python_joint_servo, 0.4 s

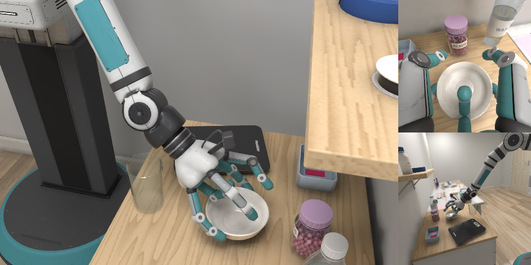R joints -61 69 75 140 18 -7, 407 727 62, 19 75 -63, 44 -64 -63, 85, tips 0 -65 147, 63 -20 147, 39 52 149, 12 -17 93, -62 -21 149. Torso joints 772. Camera 888 777 614, -76 -20 -62, -25 97 -1
arm.servo_j([-1.063, 1.207, 1.309, 2.452, 0.317, -0.127])
arm.gripper.move(0.085)
arm.move_thumb(0.000, -0.065, 0.147)
arm.move_index(0.063, -0.020, 0.147)
arm.move_middle(0.039, 0.052, 0.149)
arm.move_ring(0.012, -0.017, 0.093)
arm.move_little(-0.062, -0.021, 0.149)
torso.move(0.772)

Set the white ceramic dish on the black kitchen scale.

arm.servo_j([-1.068, 1.107, 1.399, 2.365, 0.320, -0.061])
arm.gripper.move(0.071)
arm.move_thumb(0.000, -0.066, 0.146)
arm.move_index(0.062, -0.021, 0.146)
arm.move_middle(0.034, 0.046, 0.149)
arm.move_ring(0.013, -0.018, 0.094)
arm.move_little(-0.055, -0.018, 0.149)
